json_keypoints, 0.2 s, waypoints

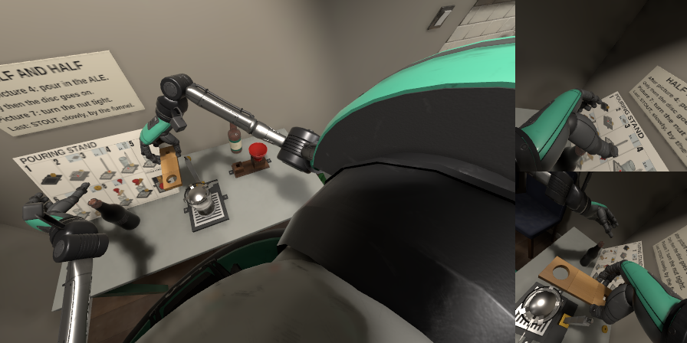R 495 -59 293, -1 1 -100, 36 93 1, 42, tips 15 17 124, 24 74 126, 6 74 125, -10 42 56, -22 42 51. L 561 208 293, 90 -34 -26, -35 -94 -1, 88, tips 15 5 124, 21 -98 126, 4 -98 125, -13 -98 121, -28 -97 106. Base. Head -41 56. Camera 57 -47 710, 42 -37 -83, -66 -75 1
{"right": {"points": [495.8, -60.3, 413.0, 484.0, -88.1, 292.8, 506.0, -30.4, 293.2], "thumb": [14.9, 17.3, 124.2], "index": [24.1, 73.6, 125.9], "middle": [6.1, 74.4, 124.9], "ring": [-10.5, 42.4, 55.8], "little": [-22.0, 41.8, 50.8]}, "left": {"points": [452.1, 248.0, 324.6, 541.8, 156.9, 292.7, 579.6, 258.4, 293.5], "thumb": [15.2, 4.9, 124.1], "index": [21.1, -98.3, 125.5], "middle": [3.9, -98.5, 125.2], "ring": [-12.7, -98.4, 121.4], "little": [-27.5, -97.3, 106.0]}, "base": [0.0, 0.0, 0.000], "head": [-0.717, 0.970]}

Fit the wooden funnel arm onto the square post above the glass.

{"right": {"points": [496.3, -74.9, 403.0, 487.5, -95.4, 282.7, 504.5, -51.3, 283.3], "thumb": [18.6, 53.2, 113.2], "index": [21.8, 52.9, 120.5], "middle": [5.4, 57.7, 119.5], "ring": [-10.7, 42.7, 55.5], "little": [-21.2, 40.5, 52.1]}, "left": {"points": [452.2, 247.4, 325.6, 541.7, 156.5, 292.7, 579.6, 258.0, 293.9], "thumb": [14.9, 4.5, 124.1], "index": [21.0, -97.4, 125.5], "middle": [4.0, -98.7, 125.2], "ring": [-12.7, -98.2, 121.3], "little": [-28.1, -99.4, 105.0]}, "base": [0.1, 0.2, 0.001], "head": [-0.715, 0.969]}
